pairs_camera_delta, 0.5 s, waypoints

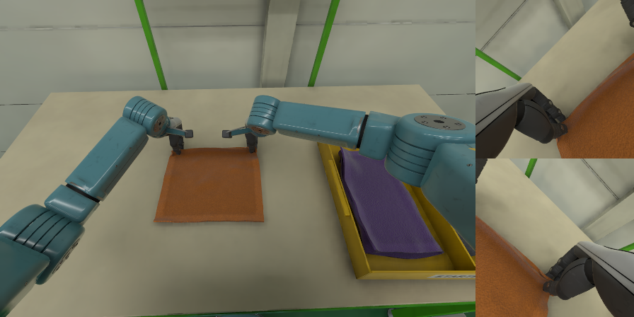R 42 -38 705, 0 67 74, -2 -74 67, 1, tips 15 35 125, 21 52 126, 4 49 125. L -182 -34 700, 0 68 73, 2 73 -68, 2, tips 17 -33 125, 23 -49 125, 4 -50 125. Base. Head -5 52. Camera 554, 0 -62 -79

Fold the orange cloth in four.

R: position x=-1 y=-2 z=-75 rotation rx=+4.3 ry=-0.1 rz=+0.0 grip=-1 thumb thumb_x=+1 thumb_y=+18 thumb_z=-6 index index_x=-2 index_y=-15 index_z=-6 middle middle_x=+1 middle_y=-5 middle_z=-3 | L: position x=-2 y=-2 z=-75 rotation rx=+4.9 ry=+0.0 rz=-0.1 grip=-2 thumb thumb_x=+0 thumb_y=-19 thumb_z=-6 index index_x=-3 index_y=+11 index_z=-5 middle middle_x=+1 middle_y=+6 middle_z=-3 | base forward=+0 left=+0 turn_left=+0.0 | head pan=+0.1 tilt=+0.0
